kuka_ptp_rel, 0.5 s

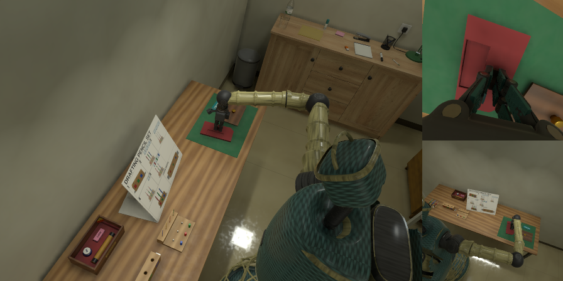R joints 136 88 31 99 88 77 5, 583 -701 29, -1 -1 -100, 10 -99 1, 11. Torso joints 606. Base. Camera 351 550 1315, 14 -65 -74, -93 -34 13

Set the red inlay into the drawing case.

PTP_REL {A1 1.45, A2 0.44, A3 1.10, A4 2.00, A5 -0.17, A6 2.60, A7 1.69}
GRIP(0.0)
